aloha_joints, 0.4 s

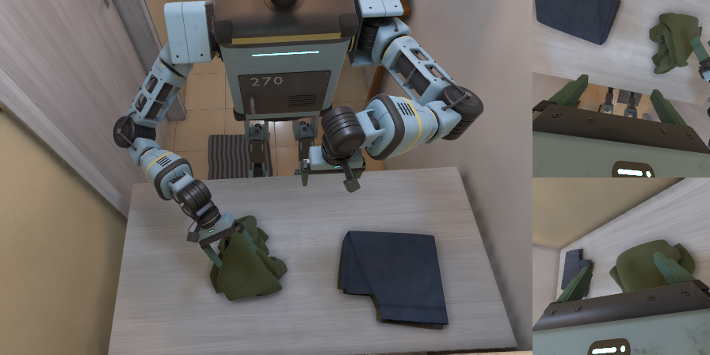R joints 45 43 -47 106 44 -48 50, 543 -166 166, 63 46 -62, 16 -86 -48, 110. L joints 103 25 -73 101 -84 107 -103, 423 89 377, 0 0 -100, 0 -100 0, 110. Torso joints 507. Base. Camera 814 -56 1153, -46 -1 -89, 4 100 -3
[1.794, 0.439, -1.278, 1.757, -1.469, 1.870, -1.803, 1.00, 0.790, 0.751, -0.825, 1.847, 0.775, -0.829, 0.873, 1.00, 0.507, 0.000, 0.000, 0.000]

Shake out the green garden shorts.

[1.793, 0.439, -1.279, 1.757, -1.469, 1.869, -1.803, 1.00, 0.976, 0.645, -1.042, 1.796, 0.923, -1.074, 1.316, 1.00, 0.507, 0.000, 0.000, 0.000]
